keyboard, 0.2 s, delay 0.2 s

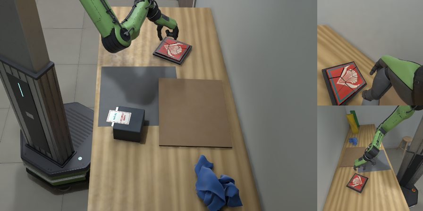R 107 1099 1335, 8 99 -6, 100 -8 5, 33, tips 15 13 124, 15 80 125, 6 43 74, -10 40 66. Base. Camera 1231, 4 77 64, 100 -6 0

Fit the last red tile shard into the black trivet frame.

esc
